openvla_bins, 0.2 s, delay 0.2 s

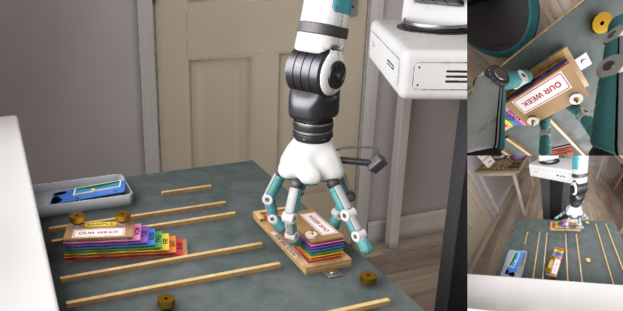R 119 113 1039, 0 94 34, -93 12 -33, 69, tips 0 -43 147, 110 -36 132, 25 34 147, -25 35 147, -110 -35 132. Base. Camera 1264, 0 -94 -34

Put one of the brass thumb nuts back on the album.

128 125 127 128 128 128 112 128 128 128 128 128 128 128 128 128 128 128 128 128 128 128 128 128 128
